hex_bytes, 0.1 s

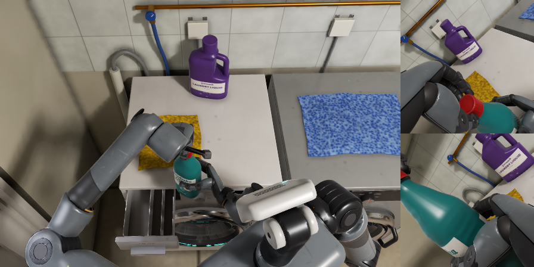R -58 1014 529, -100 0 10, 10 0 100, 63, tips 17 9 123, 27 89 125, 6 89 124, -16 89 121. L -49 865 528, 0 100 -1, -11 -1 -99, 27, tips 16 -25 123, 26 -69 125, 6 -67 125, -14 -62 121. Camera 1156, -1 83 56, 100 1 0

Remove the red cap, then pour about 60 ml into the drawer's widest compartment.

8008008008008008008028008008008008008008008008008008008008008008008018036B1DFF8027E77F3800800800800800800800800800
